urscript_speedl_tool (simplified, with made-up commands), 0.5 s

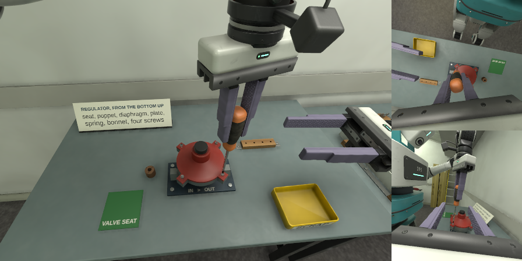R 201 248 224, -100 0 0, 0 0 100, 71. L 69 236 227, 0 100 0, -92 0 -40, 29. Base. Head 0 46. Camera 488, 0 72 70, 100 0 0

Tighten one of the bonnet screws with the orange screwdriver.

right: speedl(in_tool([0.000, 0.000, 0.000, 0.00, 0.00, 0.00]), a=5)
right: rq_move(114)
left: speedl(in_tool([-0.003, 0.002, 0.000, 0.01, -0.01, -2.19]), a=5)
left: rq_move(255)
set_base([0.000, 0.000, 0.000])
set_head([0.00, 0.00])
